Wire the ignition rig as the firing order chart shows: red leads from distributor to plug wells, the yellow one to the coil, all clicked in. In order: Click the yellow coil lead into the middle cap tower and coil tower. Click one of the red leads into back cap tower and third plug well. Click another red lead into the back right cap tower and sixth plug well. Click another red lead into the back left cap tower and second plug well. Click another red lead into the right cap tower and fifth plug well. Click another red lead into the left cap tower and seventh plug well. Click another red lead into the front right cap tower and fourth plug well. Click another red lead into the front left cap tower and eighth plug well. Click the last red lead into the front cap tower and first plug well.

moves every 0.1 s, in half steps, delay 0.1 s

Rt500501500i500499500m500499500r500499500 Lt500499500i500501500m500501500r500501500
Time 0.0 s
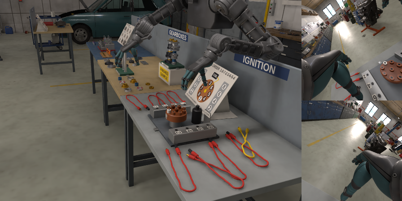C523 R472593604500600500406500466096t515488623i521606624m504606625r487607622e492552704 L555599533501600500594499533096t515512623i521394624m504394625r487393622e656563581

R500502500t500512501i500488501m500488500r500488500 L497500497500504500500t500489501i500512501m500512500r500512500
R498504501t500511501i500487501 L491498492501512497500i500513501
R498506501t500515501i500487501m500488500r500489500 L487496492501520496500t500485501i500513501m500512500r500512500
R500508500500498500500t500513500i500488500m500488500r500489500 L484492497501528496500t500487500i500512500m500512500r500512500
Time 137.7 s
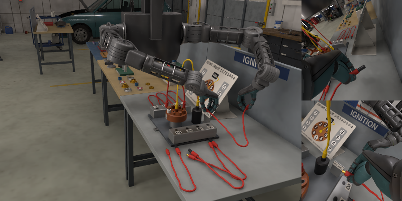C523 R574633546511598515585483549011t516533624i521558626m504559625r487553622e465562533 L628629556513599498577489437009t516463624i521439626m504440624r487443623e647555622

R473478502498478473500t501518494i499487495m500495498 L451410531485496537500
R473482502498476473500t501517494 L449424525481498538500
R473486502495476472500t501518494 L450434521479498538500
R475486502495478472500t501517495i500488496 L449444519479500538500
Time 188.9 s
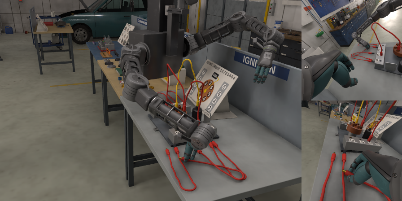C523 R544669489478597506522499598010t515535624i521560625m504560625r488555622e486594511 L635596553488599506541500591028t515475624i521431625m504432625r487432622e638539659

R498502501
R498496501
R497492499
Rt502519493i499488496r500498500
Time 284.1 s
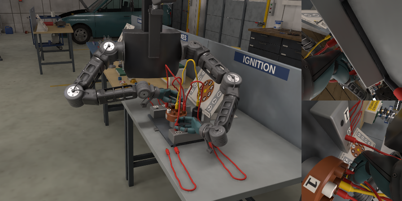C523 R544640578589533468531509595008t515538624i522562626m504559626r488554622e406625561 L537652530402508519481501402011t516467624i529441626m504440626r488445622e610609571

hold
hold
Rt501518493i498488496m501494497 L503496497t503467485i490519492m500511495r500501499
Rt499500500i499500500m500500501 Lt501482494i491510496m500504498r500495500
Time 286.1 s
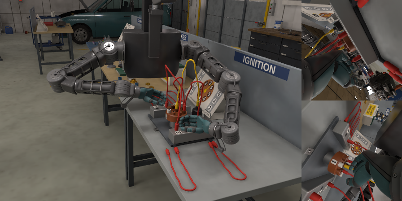C523 R515632555588530463536510593027t515526625i521568625m504568625r488569622e380608575 L541642513400508505495498400027t515475624i521432625m504432626r488432621e605605566

R432490413498508494500 L494478483497500499500
R435492412498510494500 L493476485497500499500
R440494408499514496500 L491472486497500499500
R446496404499516496500 L488468489497500499500
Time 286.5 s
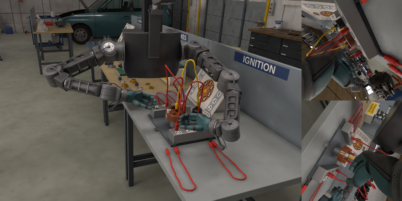C523 R501630537586526456543510590027t515526625i521568625m504568625r488569622e375604581 L539637509401509504495497400027t515475624i521432625m504432626r488432621e603603564

R453496402500518500500 L482460495499504498500
R463496405503522503500 L475452500500506500500
R487488435505524509500 L461450502503508503500
R508482472508520510500 L449454504505510503500
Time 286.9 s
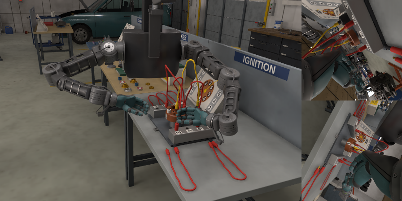C523 R494629519579529445555509583027t515526625i521568625m504568625r488569622e375602580 L534628509401509508492497400027t515475624i521432625m504432626r488432621e602600563

R518478511504512507500 L450472502507508502500
R514480531 L461488498e471492482
R509488527 L480498498503502501500
R504494511
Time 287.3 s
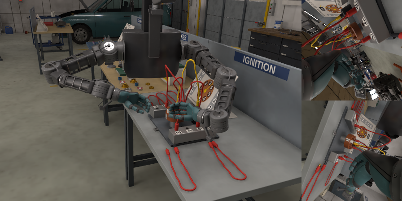C523 R497625522575532442559510580027t515526625i521568625m504568625r488569622e374599579 L526624509401508512488500401027t515475624i521432625m504432626r488432621e596598560

hold
hold
hold
L500500500
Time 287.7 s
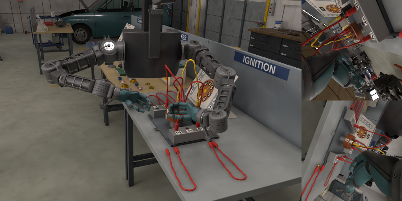C523 R497625522575532442559510581027t515526625i521568625m504568625r488569622e374599579 L526624509401508512488500401027t515475624i521432625m504432626r488432621e596598560

R500494500 L499492498
R500484500e499480498 L499484498e500484500
R500474500e500468500 L500474500e500472500
R500466500e500462500 L500466500e501464502
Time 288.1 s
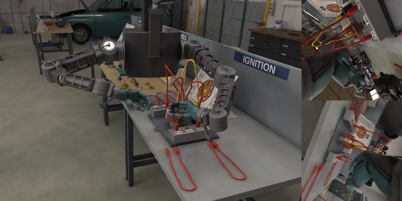C523 R497622522575532442558510581027t515526625i521568625m504568625r488569622e374596579 L526621509401508512488500401027t515475624i521432625m504432626r488432621e596595560

R500460500e500462500 L500460500e503460501
R500452500e500458500 L500452500e504458501
R500448500e500456500 L500450500e504456501
R500454500e500458500 L500454500e503458501
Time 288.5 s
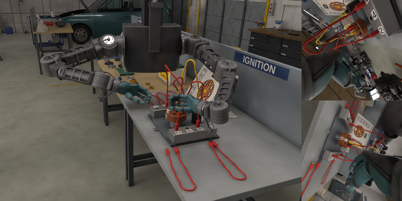C523 R497613522575532442559510581027t515526625i521568625m504568625r488569622e374588579 L526612509401508512488500401027t515475624i521432625m504432626r488432621e597587560

R500460500e500460500 L500460500e500460500
R500462500e500460500 L500462500e500462500
R500464500e500462500 L500464500e500462500
R500464500e501464502 L500464500e500462500
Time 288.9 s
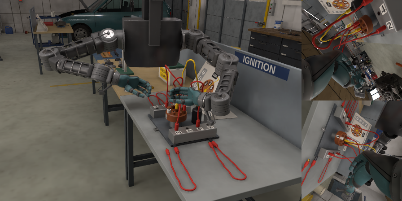C523 R497604522575532442559510581027t515526625i521568625m504568625r488569622e374580579 L526603509401508512488500401027t515475624i521432625m504432626r488432621e597579560

R500460500e501460502 L500458500e501460502
R500458500e500456500 L500458500e500458500
R500458500e500458500 L500460500e500458500
R500460500e500460500 L500462500e500460500
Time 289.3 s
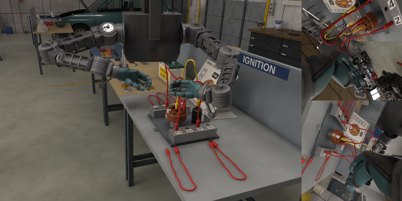C523 R497596522575532442559510581027t515526625i521568625m504568625r488569622e374572579 L526596509401508512488500401027t515475624i521432625m504432626r488432621e597571560

R501460502e500460500 L500460500e500460500
R500464500e500462500 L500462500e500462500
R500462500e500462500 L500462500e500462500
R500460500e500462500 L500460500e501462502
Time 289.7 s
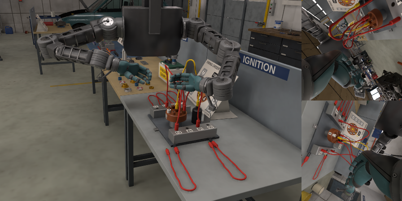C523 R497589522575532442559510581027t515526625i521568625m504568625r488569622e374564579 L526588509401508512488500401027t515475624i521432625m504432626r488432621e597563560

R500462500e500462500 L500462500e500462500
R500462500e500462500 L500462500e500462500
R500462500e500462500 L500462500e500460500
R500462500e500462500 L500462500e500462500
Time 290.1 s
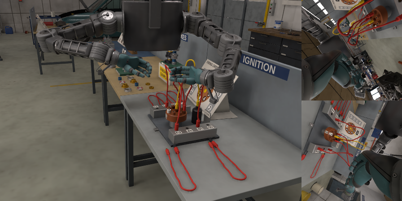C523 R497581522575532442559510581027t515526625i521568625m504568625r488569622e374556579 L526580509401508512488500401027t515475624i521432625m504432626r488432621e597555560

R500464500e500462500 L500462500e500462500
R500462500e500462500 L500462500e500462500
R500460500e500462500 L500462500e500462500
R500462500e500462500 L500462500e500464500
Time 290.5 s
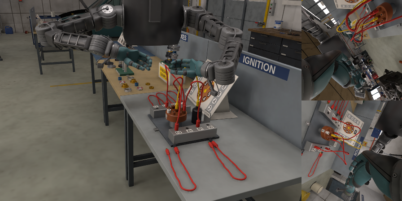C523 R497573522575532442559510581027t515526625i521568625m504568625r488569622e374548579 L526572509401508512488500401027t515475624i521432625m504432626r488432621e597547560

R500464500e500462500 L500462500e500462500
R500464500e500464500 L500464500e500462500
R500466500e500466500 L500466500e500464500
R500464500e500464500 L498464501e500466500
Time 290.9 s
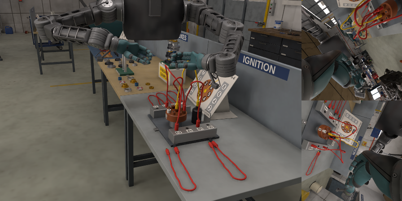C523 R497566522575532442559510581027t515526625i521568625m504568625r488569622e374541579 L526565509401508512488500401027t515475624i521432625m504432626r488432621e597540560

R500464500e500464500 L500464500e500464500
R500464500e500464500 L500464500e500464500
R500464500e500464500 L500464500e500464500
R500464500e500464500 L500464500e500464500
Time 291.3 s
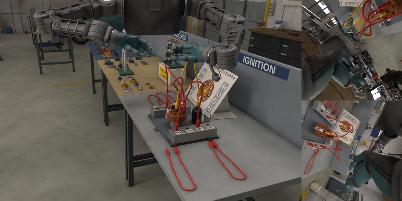C523 R497559522575532442558510581027t515526625i521568625m504568625r488569622e374534579 L526558509401508512488500401027t515475624i521432625m504432626r488432621e597533560

R500464500e500464500 L500466500e500464500
R500468500e501466502 L500466500e498466501
R500472500e501464502 L500470500e496464501
R500478500e501470502 L500478500e496472499
